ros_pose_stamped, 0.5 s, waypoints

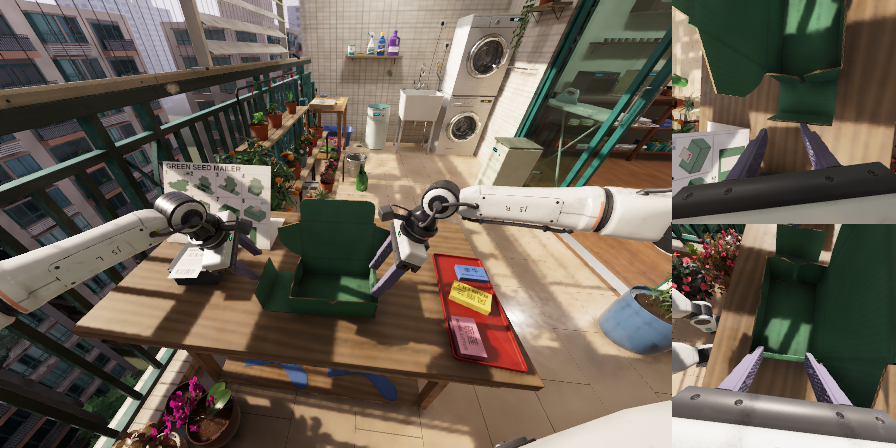R 466 -237 907, 14 34 -93, 92 -39 0, 75. L 609 55 909, 28 -30 -91, -92 17 -34, 60. Base. Head -18 38. Camera 147 -26 1368, 75 -24 -61, -31 -95 0
right_pose: {position: {x: 0.4663, y: -0.2366, z: 0.9070}, orientation: {x: -0.818, y: -0.544, z: -0.157, w: 0.103}}
right_gripper: {position: 0.0748}
left_pose: {position: {x: 0.6086, y: 0.0549, z: 0.9091}, orientation: {x: -0.608, y: 0.766, z: -0.209, w: 0.019}}
left_gripper: {position: 0.0600}
base: {forward: 0.0000, left: 0.0000, turn_left: 0.000}
head: {pan: -0.314, tilt: 0.665}

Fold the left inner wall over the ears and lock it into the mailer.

right_pose: {position: {x: 0.4627, y: -0.2382, z: 0.8900}, orientation: {x: -0.819, y: -0.546, z: -0.145, w: 0.097}}
left_pose: {position: {x: 0.6078, y: 0.0484, z: 0.8517}, orientation: {x: -0.619, y: 0.734, z: -0.266, w: -0.087}}
left_gripper: {position: 0.0605}
base: {forward: -0.0001, left: 0.0000, turn_left: 0.000}
head: {pan: -0.312, tilt: 0.664}
